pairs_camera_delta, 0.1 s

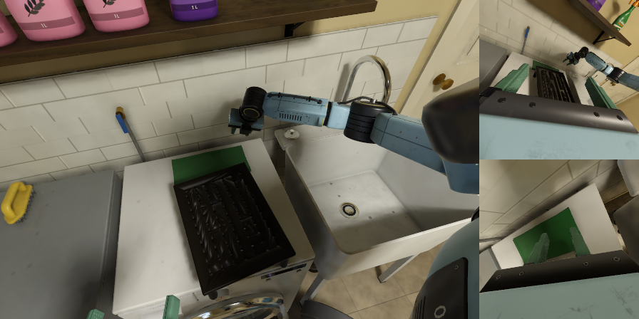R 3 -103 903, -19 29 94, 98 12 16, 42. L -144 206 328, -3 -65 76, 94 -27 -19, 110. Camera 1611, -5 -67 -74

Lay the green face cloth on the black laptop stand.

R: position x=-12 y=+8 z=+24 rotation rx=+4.7 ry=+0.0 rz=-17.9 | L: position x=+0 y=+0 z=+0 rotation rx=+0.0 ry=+0.0 rz=+0.0
